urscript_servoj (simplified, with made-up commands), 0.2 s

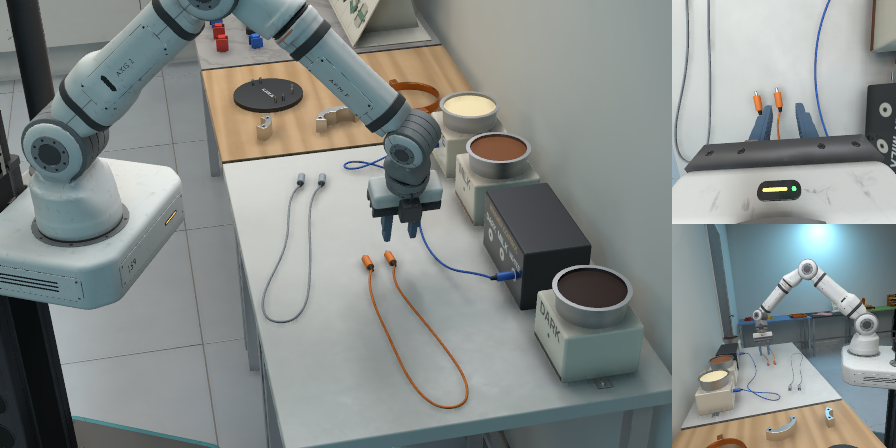R joints -3 39 95 21 57 -129, 597 99 71, -16 29 -94, 87 49 0, 33. Torso joints 516. Base. Camera 991 -1408 1074, -27 80 -54, 95 30 -3
servoj([-0.0598, 0.6855, 1.6537, 0.3646, 0.9884, -2.2493])
rq_move(179)
set_torso([0.516])
set_base([0.000, 0.000, 0.0000])

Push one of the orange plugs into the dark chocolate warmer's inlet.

servoj([-0.0715, 0.6859, 1.7050, 0.3644, 0.9525, -2.3077])
set_base([0.000, 0.000, 0.0001])
